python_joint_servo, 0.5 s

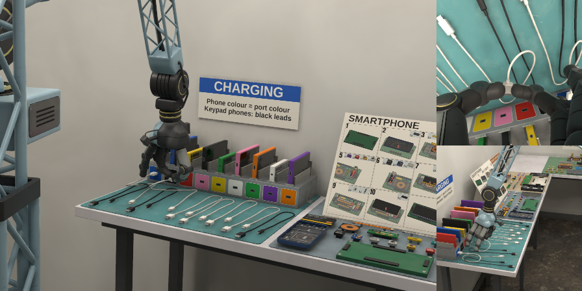R joints 25 52 5 104 -5 15 -67, 713 -239 56, 17 -2 -99, 64 77 9, 8, tips 0 -18 159, 30 95 176, 0 13 160, -30 95 176. Torso joints 644. Camera -938 -542 495, 97 10 -20, 12 -99 5
arm.servo_j([0.429, 0.916, 0.082, 1.807, -0.096, 0.255, -1.166])
arm.gripper.move(0.008)
arm.move_thumb(0.000, -0.018, 0.159)
arm.move_index(0.030, 0.095, 0.176)
arm.move_middle(0.000, 0.013, 0.160)
arm.move_ring(-0.030, 0.095, 0.176)
torso.move(0.644)

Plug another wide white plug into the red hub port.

arm.servo_j([0.499, 0.989, 0.171, 1.738, -0.345, 0.140, -1.466])
arm.gripper.move(0.000)
arm.move_thumb(0.000, 0.005, 0.144)
arm.move_middle(0.000, -0.019, 0.137)
